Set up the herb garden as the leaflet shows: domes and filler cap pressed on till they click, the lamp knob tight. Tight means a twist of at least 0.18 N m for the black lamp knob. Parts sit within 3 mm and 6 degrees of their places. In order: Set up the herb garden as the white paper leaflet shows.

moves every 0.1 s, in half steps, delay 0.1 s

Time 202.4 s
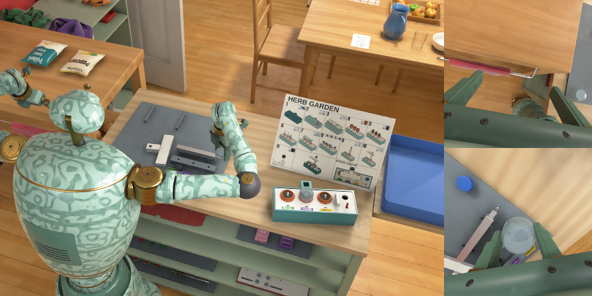C546 R509823551500600501555501417051e526784484 L330794586514590542595499470110e260779549

R591490436500506500500
R591490436
R591488436498504499500
R591488436498506499500
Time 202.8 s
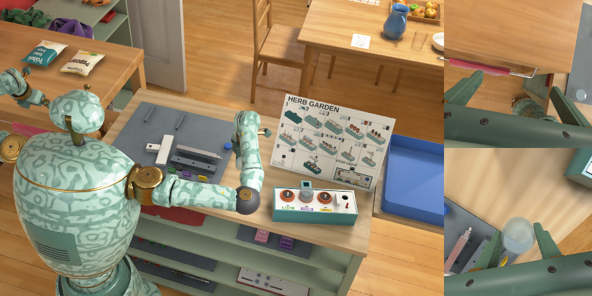C546 R529820537499600501553501415051e524783468 L330794586514590542595499470110e260779549

R590488438499506497500
R590488438501506498500
R591490436
R594492435498504499500
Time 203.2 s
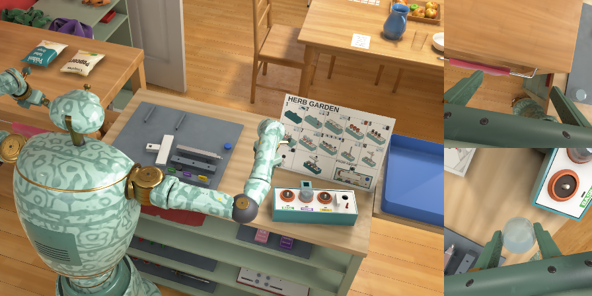C546 R548818523499600501549501413051e522782459 L330794586514590542595499470110e260779549

R591502436498506499500
R583514444
R554528463
R523536484499502497500
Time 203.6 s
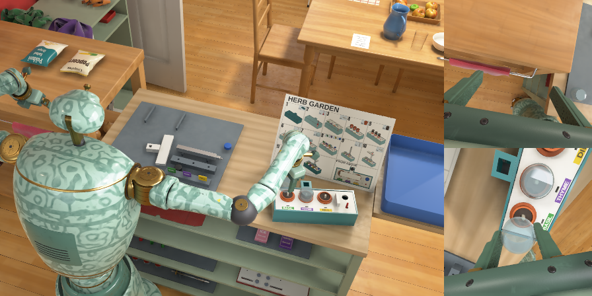C546 R566819510499600500547501412051e521782457 L330794586514590542595499470110e260779549

R506530496
R502518501
R500508500
R501504498
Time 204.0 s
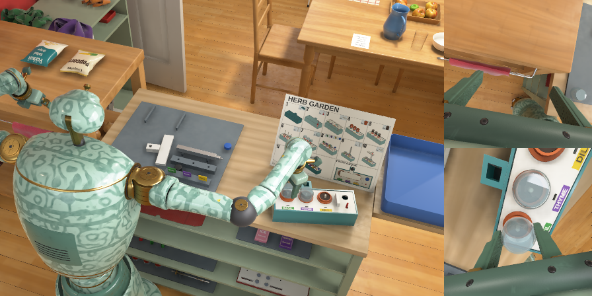C546 R568825509500600500546500411051e521782456 L330794586514590542595499470110e260779549

hold
R500500500
hold
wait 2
R498504499509500504500e498508490
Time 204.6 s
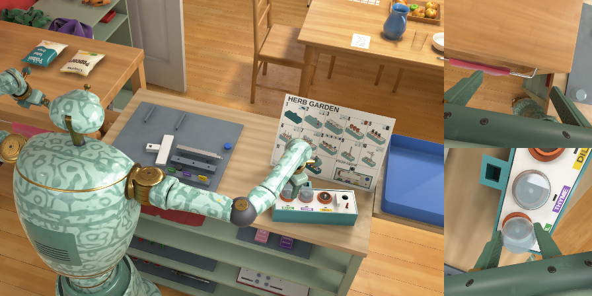C546 R568825509500600500546500411051e521782456 L330794586514590542595499470110e260779549

R498508499516500508500
R501508498514500504500
R501508498
R497504503
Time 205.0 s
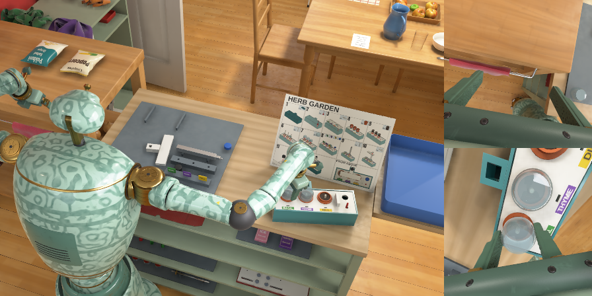C546 R568827509497600508546508412051e520783454 L330794586514590542595499470110e260779549

R496502505
R498502504495500497500
R499502502489500495500
R500504500487500494500
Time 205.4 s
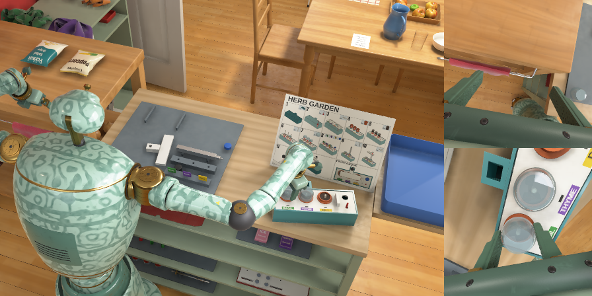C546 R567828510497600507546507411051e520783454 L330794586514590542595499470110e260779549

R501504498489500495500
R499502497493500497500
hold
hold
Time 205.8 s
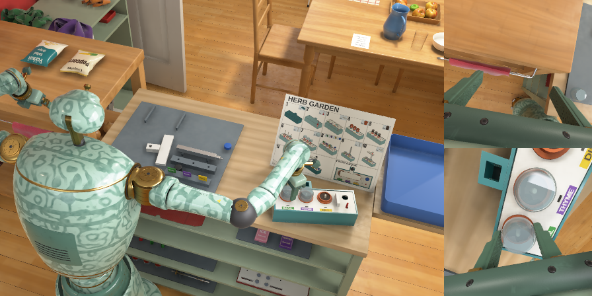C546 R567829510501600499546499411051e521783456 L330794586514590542595499470110e260779549

hold
hold
R500502500
R500504500
R500506500
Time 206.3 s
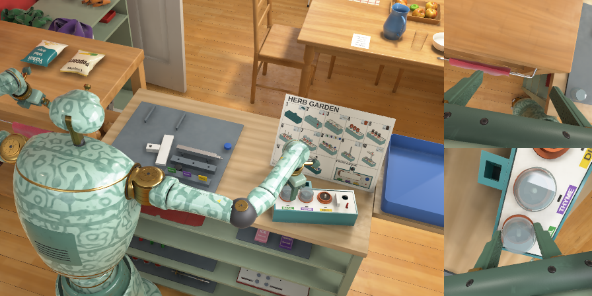C546 R567829510501600499546498411051e521783456 L330794586514590542595499470110e260779549

R501506498
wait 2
R501508498
R500512500
R501516498
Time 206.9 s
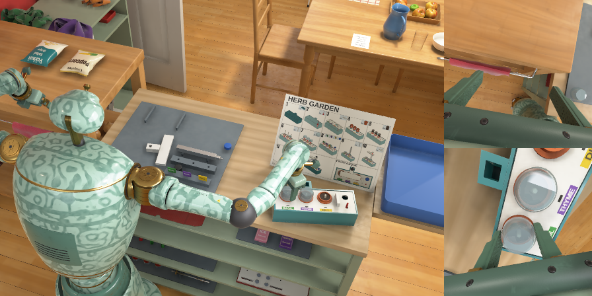C546 R567829510501600499546499411051e521783456 L330794586514590542595499470110e260779549

R501520498
R501522498
hold
hold
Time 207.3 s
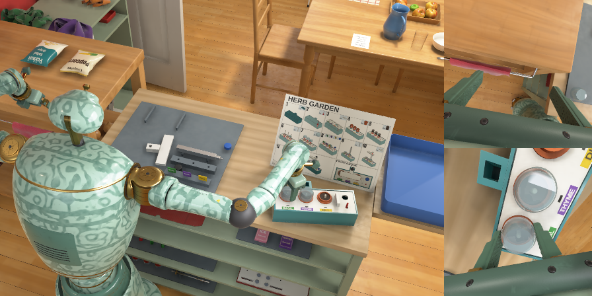C546 R567829510502600499546499411051e521783456 L330794586514590542595499470110e260779549

R500518500
R498512499
R498504499
R498502499
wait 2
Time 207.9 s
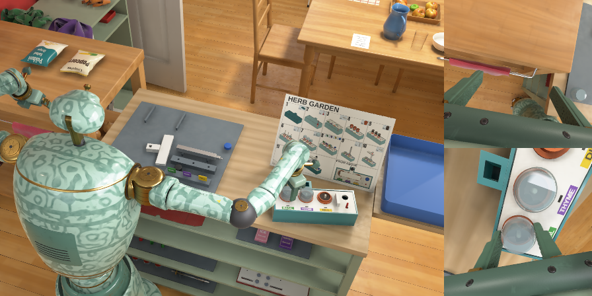C546 R567829510501600499546498411051e521783455 L330794586514590542595499470110e260779549

R498502499500500500515
hold
hold
hold
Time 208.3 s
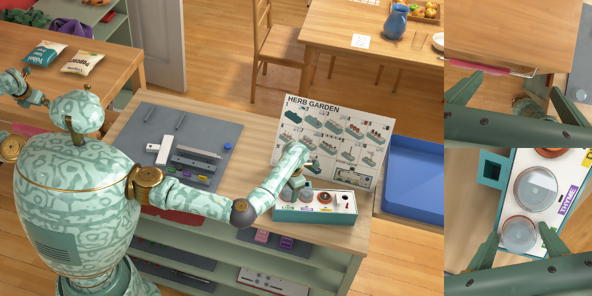C546 R567830510502600499546498411066e521783455 L330794586514590542595499470110e260779549

R501482498
R501450498
R480434504
R447440515
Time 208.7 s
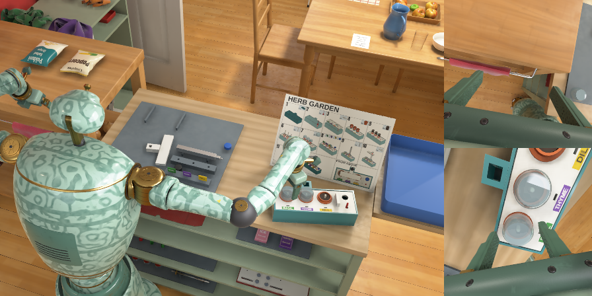C546 R567823510502600499546499411066e521783456 L330794586514590542595499470110e260779549

R421458523
R403480528e497504488
R395498531
R391508531
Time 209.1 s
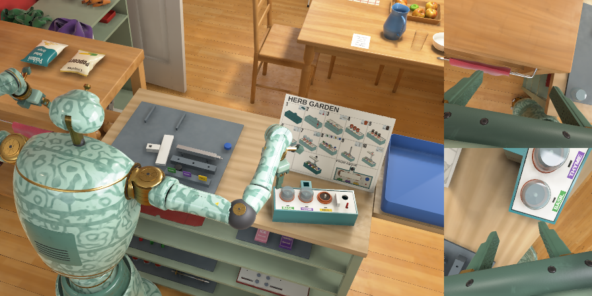C546 R550815516502600499546498411066e520782454 L330794586514590542595499470110e260779549

R391512531498500504500
R391512531
R393510532
R391510531
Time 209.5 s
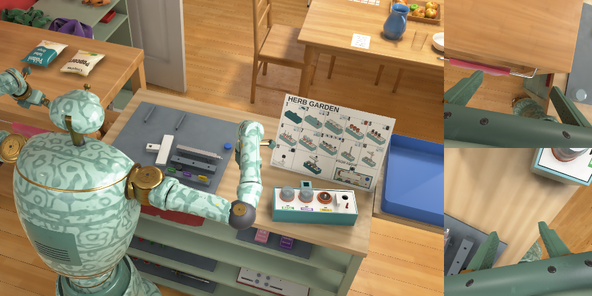C546 R527818523502600499546498411066e520783454 L330794586514590542595499470110e260779549

R391512531
R391512531
R391512531499500502500
R393510532
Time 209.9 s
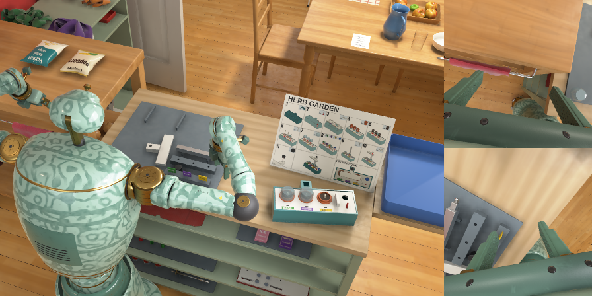C546 R504820530502600499546499411066e523783462 L330794586514590542595499470110e260779549

R393510532e515492588
R391512531
R391510531
R391510531
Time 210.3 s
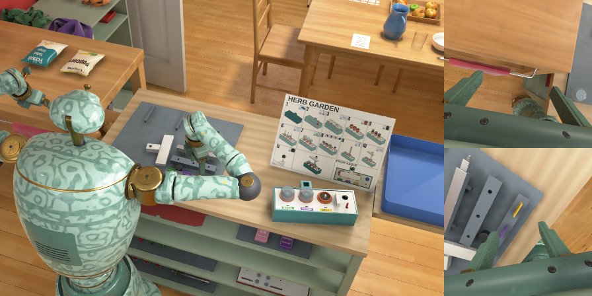C546 R481822537501600499546499411066e525781481 L330794586514590542595499470110e260779549

R391512531
R393512532
R391512531
R391510531
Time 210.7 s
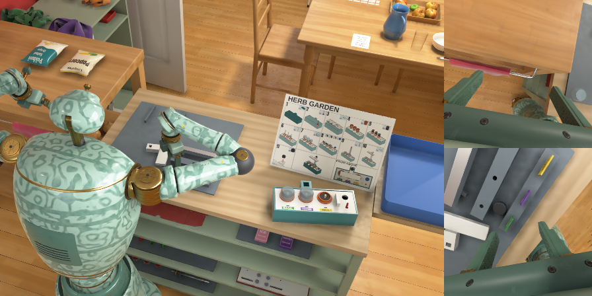C546 R458825545501600499546499411066e521782508 L330794586514590542595499470110e260779549

R391510531502500501500
R390510533
R390512533
R391512531
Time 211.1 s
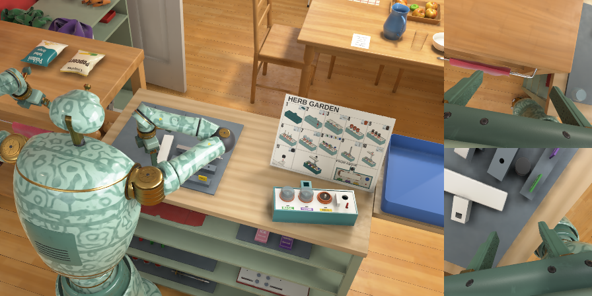C546 R435827552501600500546499411066e506784535 L330794586514590542595499470110e260779549

R391510531
R391510531
R391514531
R394518530
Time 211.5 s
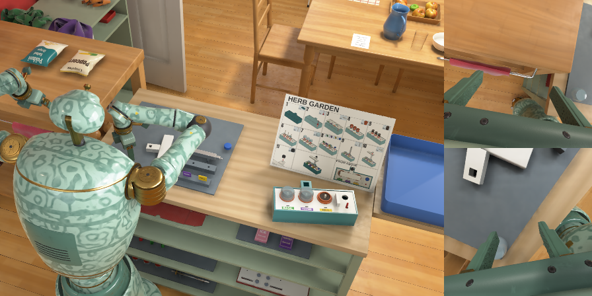C546 R412829559501600500546499411066e485785552 L330794586514590542595499470110e260779549

R409524526
R434530518
R462526511
R483516503
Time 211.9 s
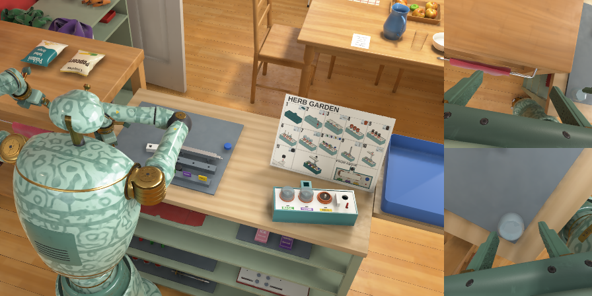C546 R395835564501600500546499411066e466787559 L330794586514590542595499470110e260779549

R493506501
hold
hold
R501500498
hold
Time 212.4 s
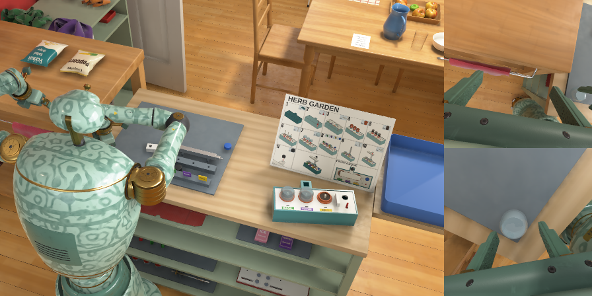C546 R393836565501600500546500411066e464789559 L330794586514590542595499470110e260779549

R498502504
R497506512502498501500
R497516512
R497530505
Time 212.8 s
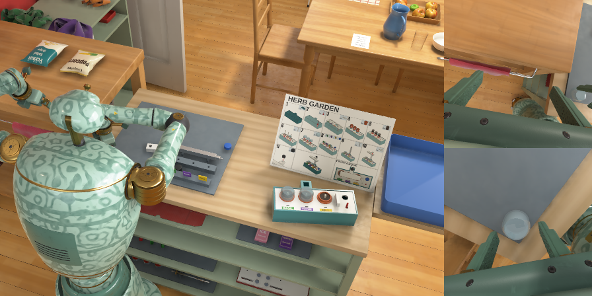C546 R393837566500600501547501412066e464789559 L330794586514590542595499470110e260779549

R498536499
R501534498
R500524500
R500514500
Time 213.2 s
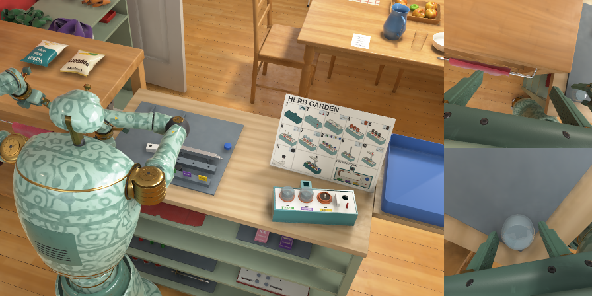C546 R393845567500600501547501412066e464793559 L330794586514590542595499470110e260779549

hold
R501500498
hold
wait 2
R500500500500500500460
